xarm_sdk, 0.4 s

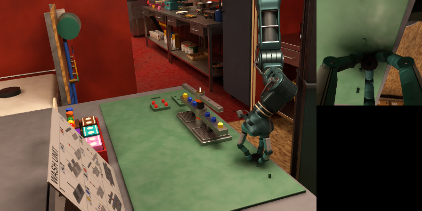R 125 408 906, 1 -1 -100, -99 -12 0, 26, tips 0 -21 152, 19 11 152, -19 11 151. Base. Camera 184 1394 1487, 24 -90 -37, -97 -22 -9
arm.set_servo_cartesian([125.0, 408.2, 906.4, -179.7, -0.3, -83.0])
arm.set_gripper_position(152)
arm.move_thumb(0.0, -21.0, 151.9)
arm.move_index(19.0, 11.0, 151.5)
arm.move_middle(-18.6, 10.8, 151.3)
base.move(0.0, 0.0, 0.0)

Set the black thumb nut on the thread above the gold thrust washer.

arm.set_servo_cartesian([125.0, 408.2, 918.3, -179.7, -0.3, -82.0])
arm.set_gripper_position(66)
arm.move_thumb(0.0, -0.4, 141.2)
arm.move_index(-4.8, -2.8, 137.1)
arm.move_middle(5.5, -3.7, 136.1)
